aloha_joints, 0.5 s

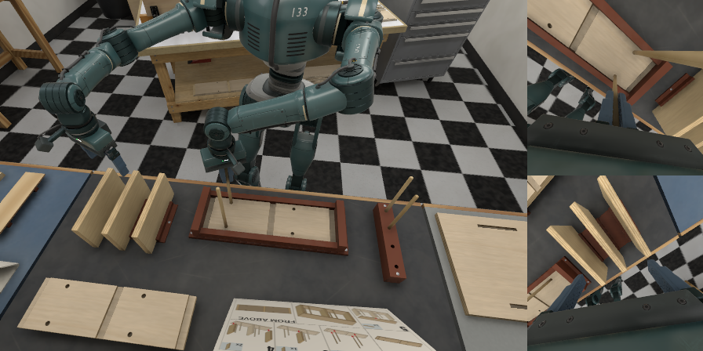R joints 76 42 -65 68 74 -101 34, 567 -331 245, -1 -2 -100, -20 -98 2, 110. L joints 93 5 -108 79 -83 73 -70, 465 -33 173, 0 0 -100, 61 -79 0, 9. Torso joints 481. Base. Camera 876 208 803, -57 -18 -80, -31 95 1
[1.627, 0.082, -1.891, 1.375, -1.449, 1.273, -1.224, 0.08, 1.328, 0.734, -1.138, 1.193, 1.285, -1.761, 0.591, 1.00, 0.481, 0.000, 0.000, 0.000]

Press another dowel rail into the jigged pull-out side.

[1.626, 0.082, -1.891, 1.374, -1.449, 1.273, -1.224, 0.29, 1.327, 0.734, -1.138, 1.193, 1.285, -1.760, 0.591, 1.00, 0.481, 0.000, 0.000, 0.000]
